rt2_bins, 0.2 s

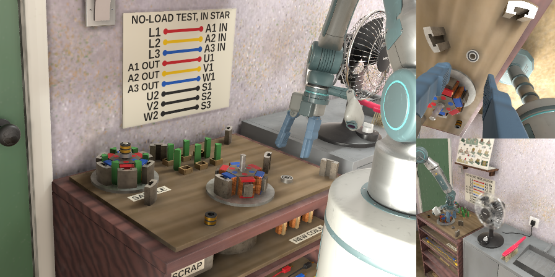R 387 -277 110, 2 18 -98, -100 3 -1, 60. Camera -204 929 604, 56 -75 -34, -79 -61 6

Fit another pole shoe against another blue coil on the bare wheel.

0 114 92 122 115 128 133 84
